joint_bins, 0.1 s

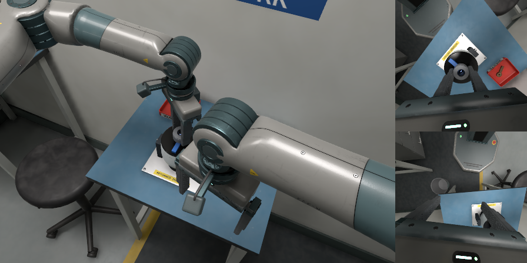R joints 112 35 -97 129 -73 83 -88, 438 -120 229, 0 0 -100, 0 100 0, 128. L joints 97 26 -95 102 -84 87 -130, 587 80 155, 0 0 -100, 43 90 0, 45. Torso joints 670. Base. Camera 240 -208 766, 50 34 -80, 60 -80 4

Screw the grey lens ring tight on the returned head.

128 128 128 128 128 128 128 255 128 128 128 128 128 128 123 71 128 128 128 128
